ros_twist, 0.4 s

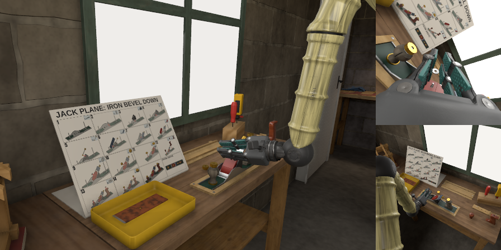R 794 -223 115, 90 -39 -19, -17 -71 69, 16. Base. Camera 773 658 426, 17 -95 -26, -98 -18 3

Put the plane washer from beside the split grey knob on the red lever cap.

twist: {linear: {x: -0.004, y: -0.007, z: -0.004}, angular: {x: -0.01, y: 0.00, z: 0.01}}
gripper: {position: 0.010}
cmd_vel: {linear: {x: 0.000, y: 0.000}, angular: {z: 0.000}}
